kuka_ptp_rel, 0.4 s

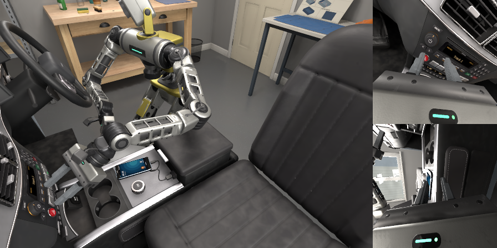R joints 40 17 -77 100 8 -27 -73, 429 151 91, 48 81 -33, 14 -44 -89, 30. L joints 62 54 -48 76 -111 41 20, 681 361 266, 86 -20 -46, -7 -95 29, 48. Torso joints 228. Base. Camera 685 804 751, -58 -50 -65, -66 75 2

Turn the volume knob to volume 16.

L: PTP_REL {A1 -3.36, A2 -2.27, A3 10.37, A4 -12.43, A5 27.49, A6 -1.30, A7 -18.20}
